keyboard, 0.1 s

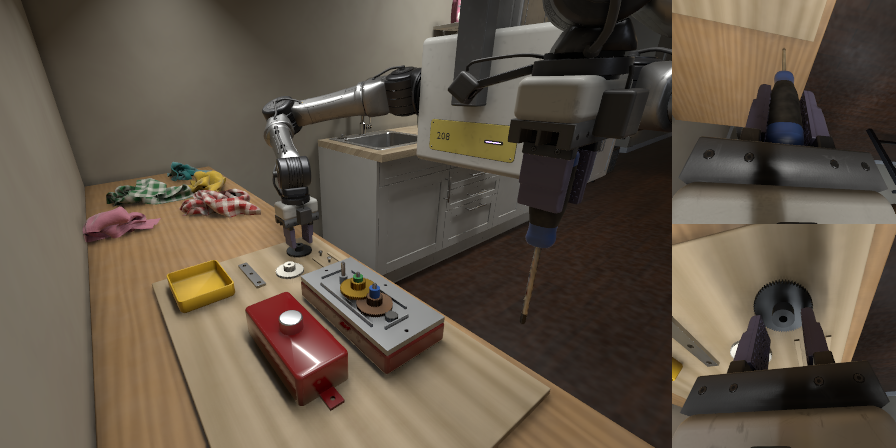R -107 377 782, 0 100 0, 82 0 57, 36. L 206 110 318, 0 100 0, 82 0 57, 29. Base. Camera 427, -1 40 92, 100 3 0

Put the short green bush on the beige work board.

R> d7 r8 s14 L> x28
